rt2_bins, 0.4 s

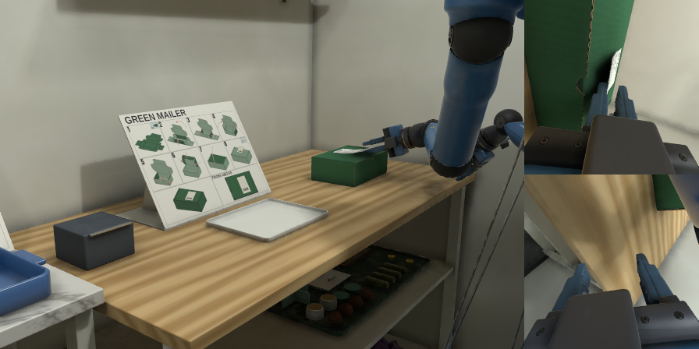R 411 -238 881, 71 0 -70, 70 0 71, 66. L 649 -110 923, 91 29 -31, 29 9 95, 14. Base. Camera -537 1201 1255, 78 -58 -24, -60 -80 0

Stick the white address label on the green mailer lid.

0 128 128 128 128 128 128 76 127 128 128 128 128 128 216 128 128 128
